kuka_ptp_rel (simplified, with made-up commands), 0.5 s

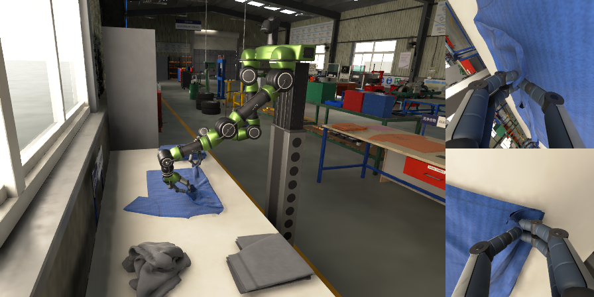R joints 18 -15 107 27 -62 135, 420 -287 41, 0 0 -100, -94 -34 0, 0, tips 0 -5 140, 12 7 144, -12 7 144. L joints -1 44 28 16 -79 158, 566 180 65, -71 0 -70, 64 -42 -64, 0, tips 0 3 145, 12 -11 145, -12 -7 148. Torso joints 718. Base. Camera 837 1643 746, -29 -91 -28, -96 29 3

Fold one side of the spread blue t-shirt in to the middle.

R: PTP_REL {A1 -0.12, A2 0.16, A3 -1.36, A4 0.24, A5 1.12, A6 -0.51}
L: PTP_REL {A1 -0.03, A2 -2.97, A3 4.55, A4 0.05, A5 0.86, A6 -0.25}
